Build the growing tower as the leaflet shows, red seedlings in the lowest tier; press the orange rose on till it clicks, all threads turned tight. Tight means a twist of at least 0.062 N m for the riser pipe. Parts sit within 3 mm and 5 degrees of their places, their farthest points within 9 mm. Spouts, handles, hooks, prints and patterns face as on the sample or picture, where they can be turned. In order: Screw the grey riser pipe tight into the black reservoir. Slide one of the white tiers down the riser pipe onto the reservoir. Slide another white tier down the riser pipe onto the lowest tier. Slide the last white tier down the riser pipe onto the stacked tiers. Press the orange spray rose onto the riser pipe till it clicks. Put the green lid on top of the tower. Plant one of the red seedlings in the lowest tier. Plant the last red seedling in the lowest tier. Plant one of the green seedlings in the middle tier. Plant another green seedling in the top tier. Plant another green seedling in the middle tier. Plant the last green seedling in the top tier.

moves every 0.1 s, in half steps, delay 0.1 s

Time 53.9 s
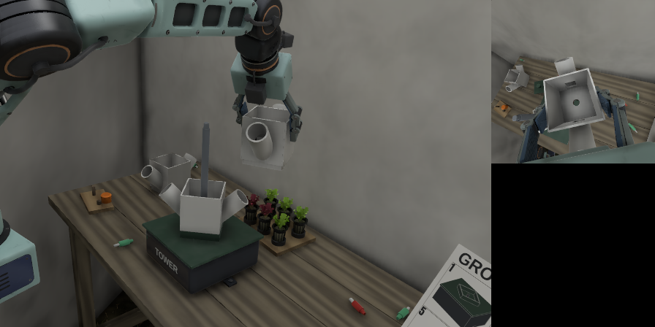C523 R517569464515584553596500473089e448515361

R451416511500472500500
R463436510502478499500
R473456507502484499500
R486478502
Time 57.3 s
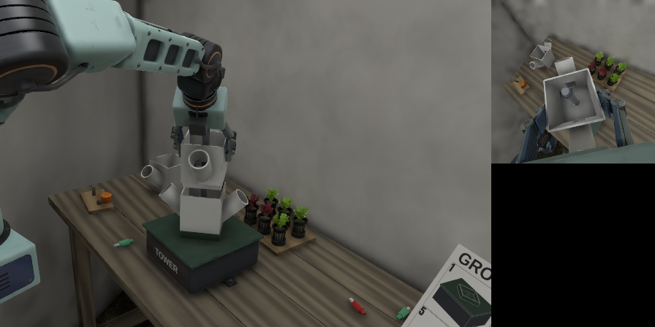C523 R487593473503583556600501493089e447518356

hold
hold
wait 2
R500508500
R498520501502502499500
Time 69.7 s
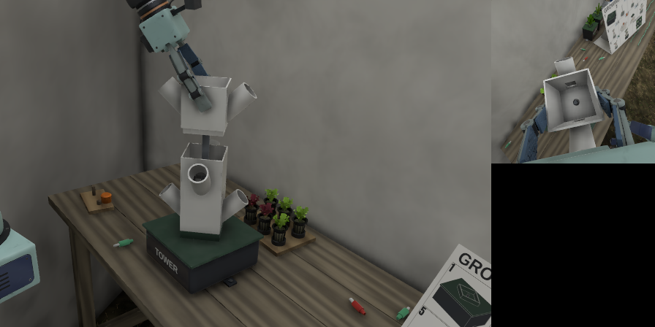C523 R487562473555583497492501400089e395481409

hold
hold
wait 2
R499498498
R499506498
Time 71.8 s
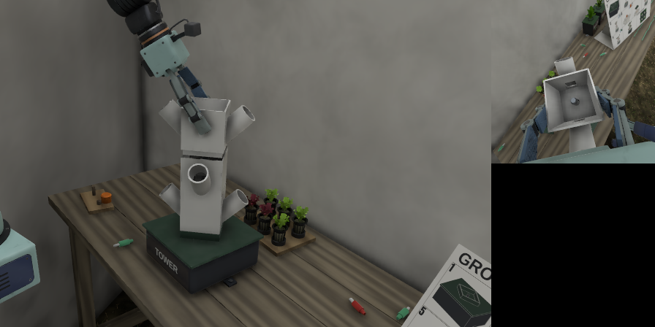C523 R487573473555583496492501400089e398481411

R498518501502498499500
R499516498
R499508498500500500500
hold
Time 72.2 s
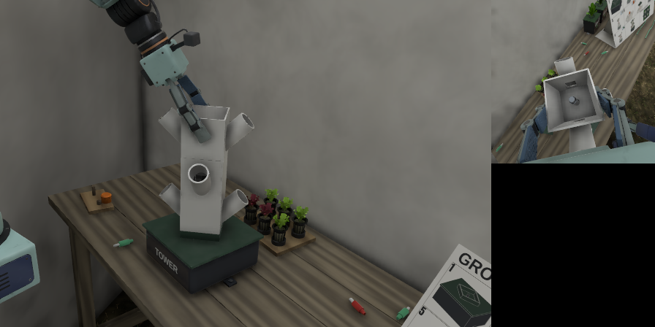C523 R487577473555583497492502400090e399481411

hold
hold
R500502500502500499523
hold
R500502500
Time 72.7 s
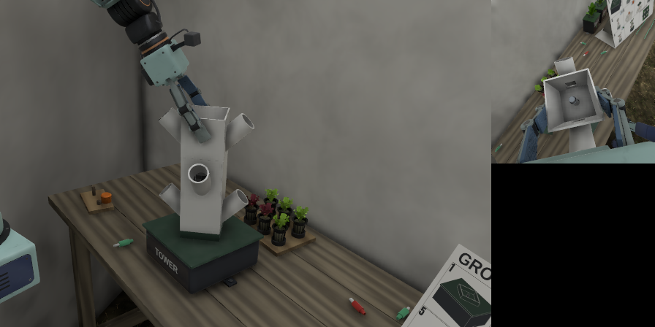C523 R487577473555583497492502400095e399481411

hold
hold
hold
hold
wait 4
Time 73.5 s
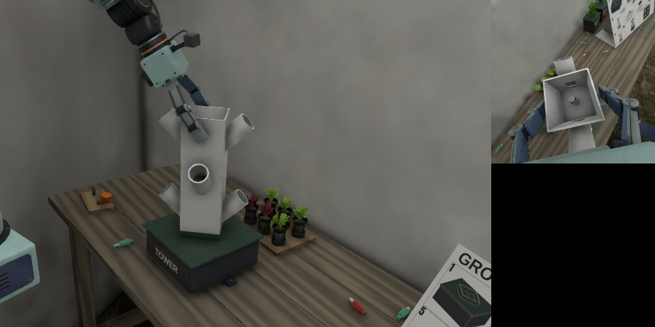C523 R487577473555583498492502400113e399481411

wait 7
R500502500e494500506
Re494500506
R496498501
R487482500
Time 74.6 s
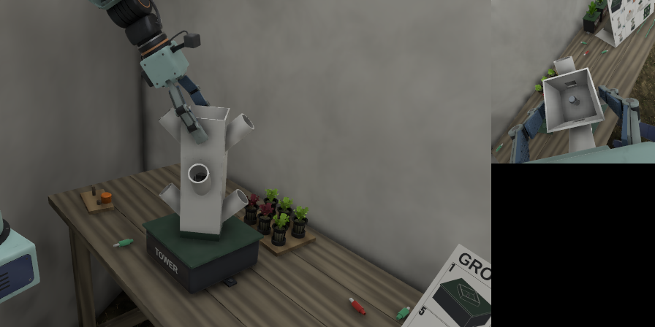C523 R487577473555583497492502400113e398481412

R475464502
R466448505
R452442515
R432452536e498500480
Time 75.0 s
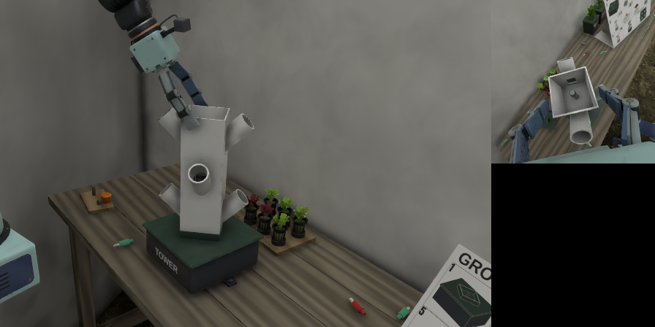C523 R479567475556583498492502400113e395481405

R419472557
R406492574
R402514575499500503460
R411536570499490503460
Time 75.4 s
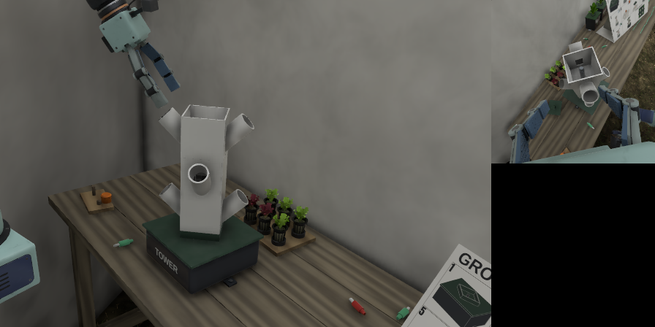C523 R460564489556583497492502400113e395481410

R415550569499474504460
R419558563500456506460
R419564561499440509460
R421566561497432509500
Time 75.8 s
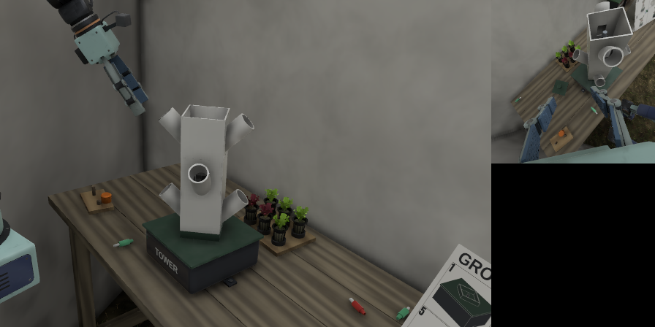C523 R441577503551585513523501403068e393482414

R423568560497430509500
R421570563497428509500
R419568563495428510500
R419564563494428508500
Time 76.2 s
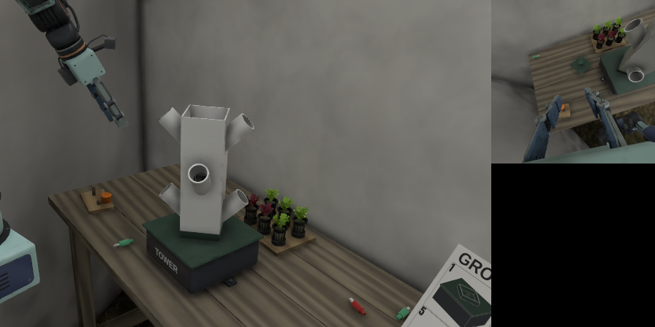C523 R424592517533589531569500427056e393482420

R423566562494432506500
R447580544497454503500
R470602524499474503500
R488616510
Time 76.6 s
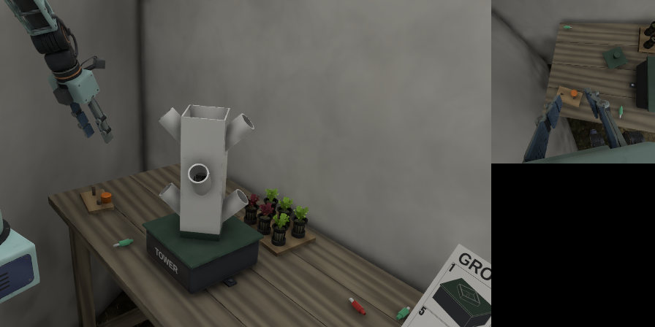C523 R411610526518591536590499457056e393487435

R499618503
R500614500
R502600499
R503580497501500502500
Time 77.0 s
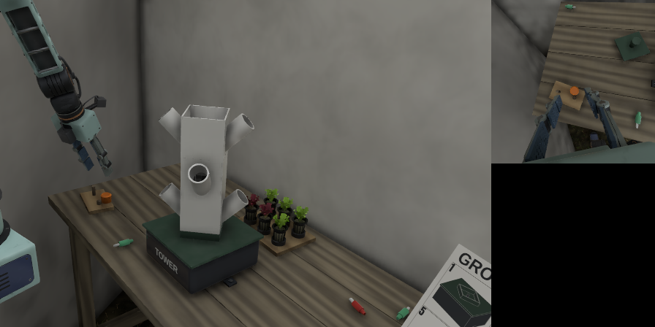C523 R411635527518591537591500458056e387496454

R501554497
R502526499
hold
hold
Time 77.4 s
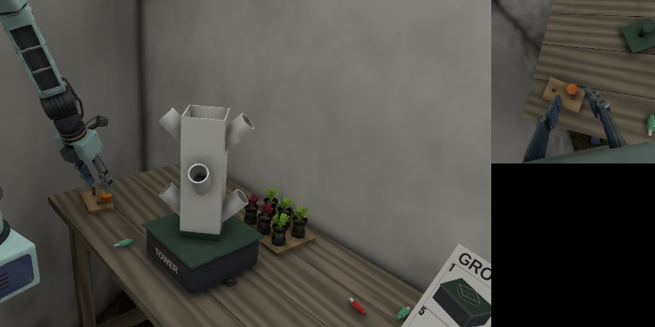C523 R411642527517591537591500458056e385501460

hold
hold
R503512510
R506524519
R509534522
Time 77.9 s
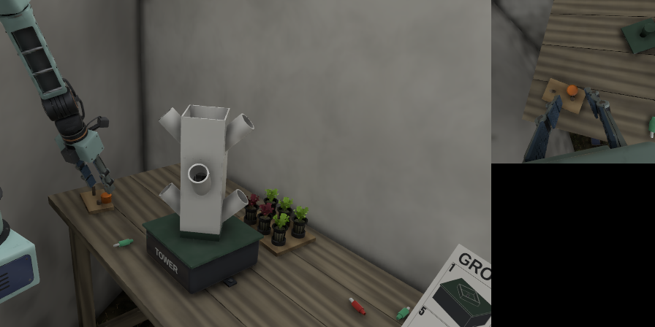C523 R412644529517591537591500458056e385503462

R509536520
R507534515
R506528511
R505522509
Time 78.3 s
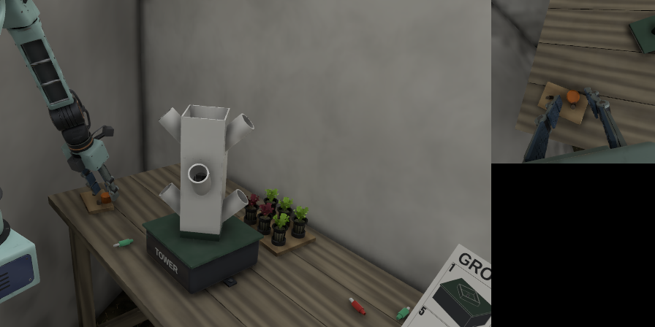C523 R413652532517591537591500458056e385509469

R505518509
hold
R500502500
R500500500501500497460
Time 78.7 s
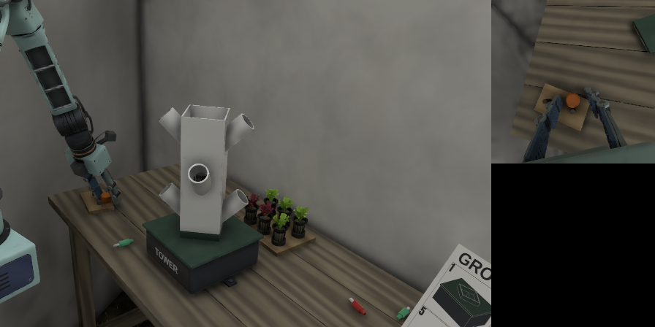C523 R414654533517591537591500458056e385511471

R500500500501500497460
R498500501500500500460
R500500500500500500460
R500500500500500500464
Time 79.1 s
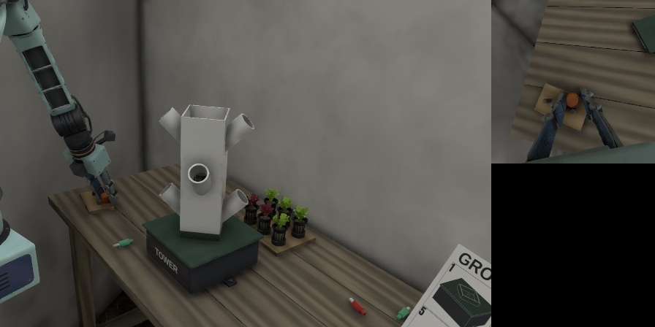C523 R414654533518591537591500458029e384512471

hold
hold
hold
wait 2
R500480500
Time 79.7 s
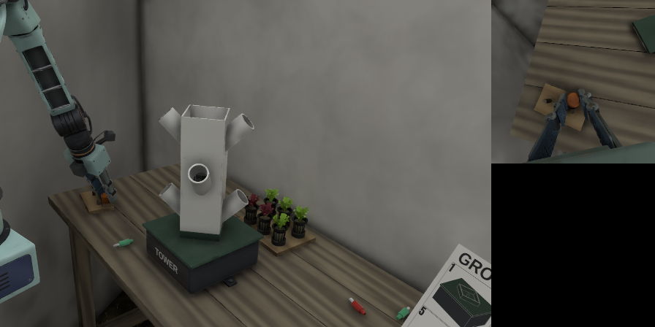C523 R414654533518591537591500458028e384512471

R502456499
R506436494500506500500
R513424489500516500500
R524410482498530501500
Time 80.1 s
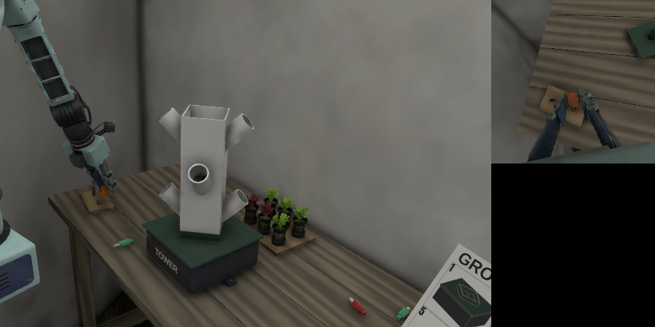C523 R415644533519591537589500455028e386503462

R535398472498544501500
R540394468498548501500
R542392466498550501500
R544394465498550501500
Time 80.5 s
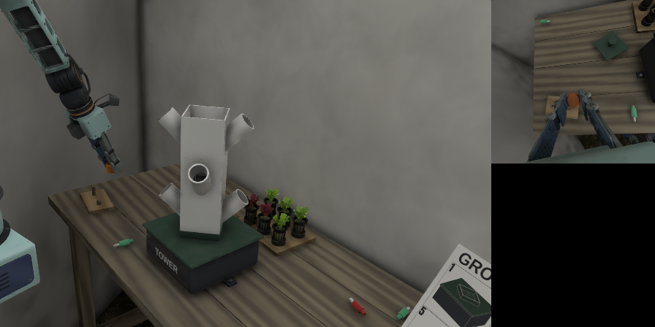C523 R422621527529591529571500429028e385492446

R547392464499552498500
R549396462499550498500
R551396461497550499500
R554402460497550499500
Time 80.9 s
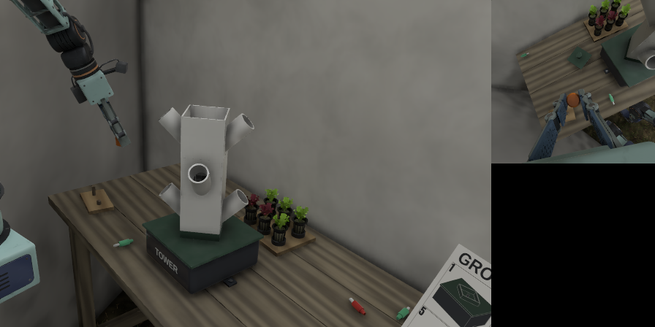C523 R432597518537591517539501408028e387486433

R556402459497550499500
R561402453499550498500
R564408450500550500500
R567414447498550501500
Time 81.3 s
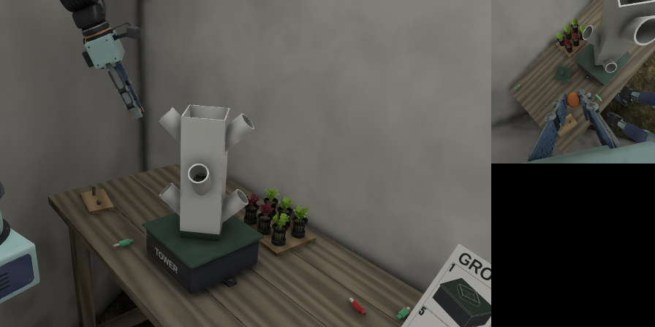C523 R445576508541591502502501400028e390484427

R573420445497552499500
R577428440497552499500
R582442434497550499500
R589458430499550498500e511508528
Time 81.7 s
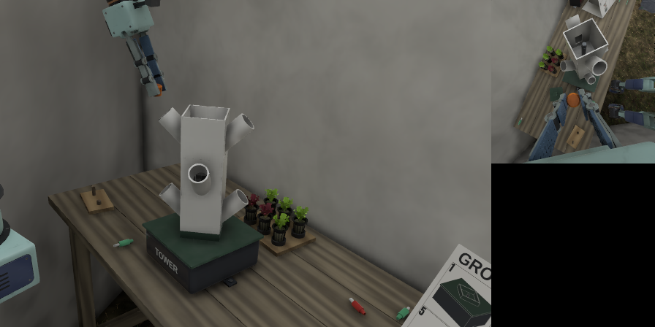C523 R460559495538592486465500406028e393484428

R594476426499550498500
R589498430497546499500
R579514437497542499500
R560518450499534498500
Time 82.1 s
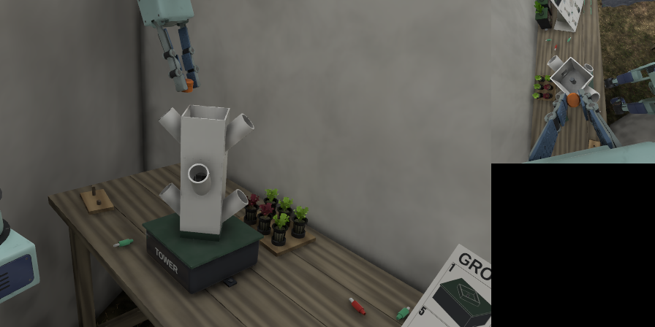C523 R479555480530591473434499425028e397488437

R540516466499522498500
R518508484499510498500
R505502496
hold
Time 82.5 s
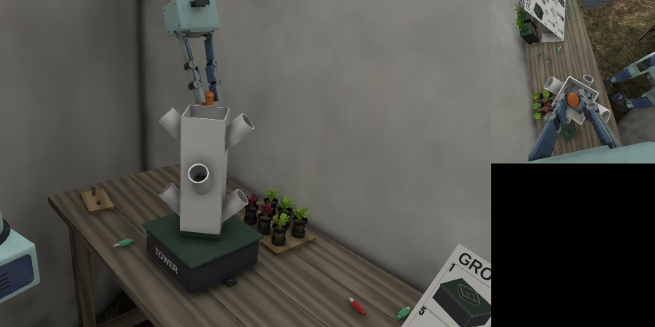C523 R487558474527591468424500435028e400489440

hold
hold
R499520503
R499538503502500499500
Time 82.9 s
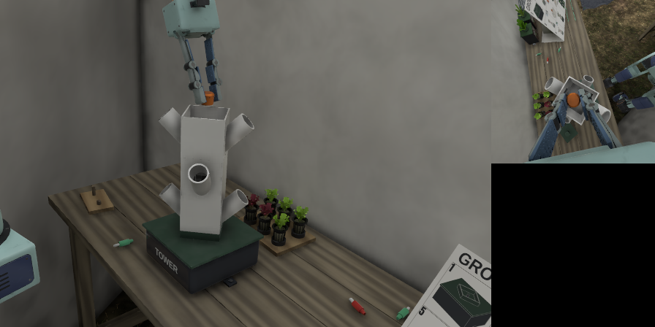C523 R487560474527591468424500435028e400489440

R501544502
R500542500
R500534500
R498526501
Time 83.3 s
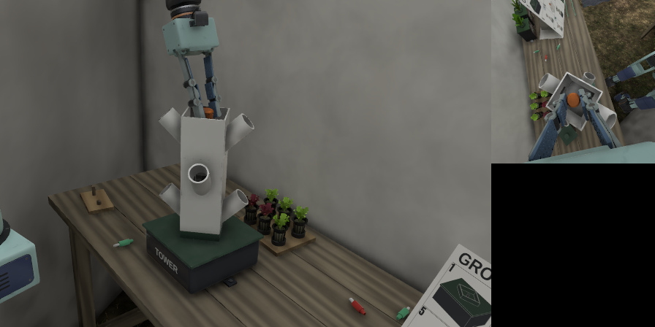C523 R487569474527591469424501435028e400490442

R498522501
R498524501
R498522501
R496526501
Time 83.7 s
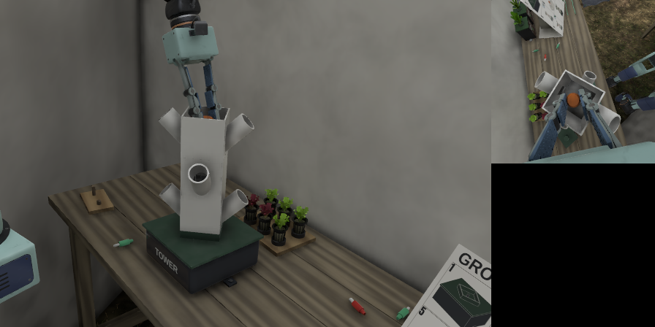C523 R487571474528591469424501435028e400490443

R496528501
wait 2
R498520501
R498512501
R498504501
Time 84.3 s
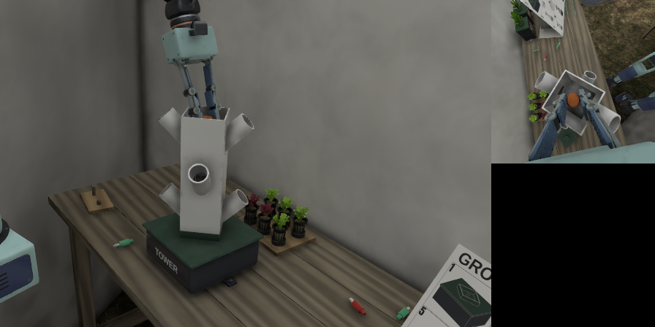C523 R487571474528591469424501435028e400490443

R498498501
R498496501
hold
hold
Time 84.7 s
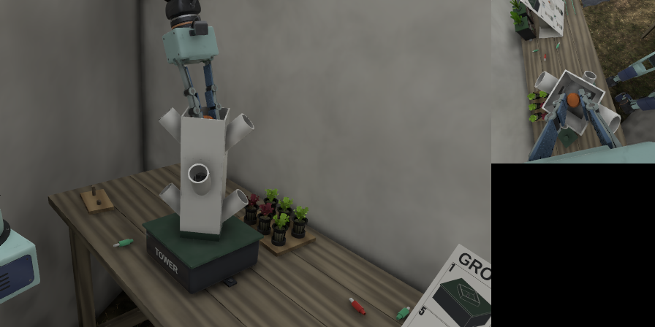C523 R487571474527591469424501435028e400490442

R498496501500500500512
hold
hold
hold
R500500500
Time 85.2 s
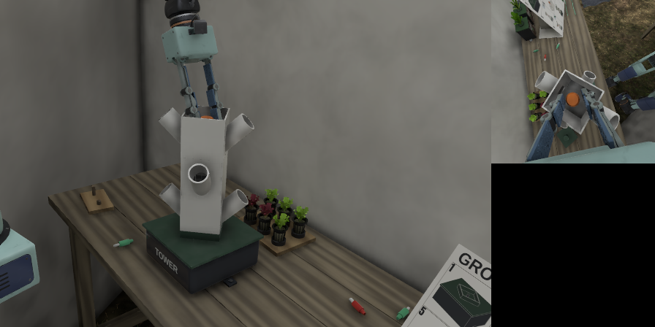C523 R487571474528591469424501435040e399490442

hold
hold
R500480500
R501458502
R498440507500496500500
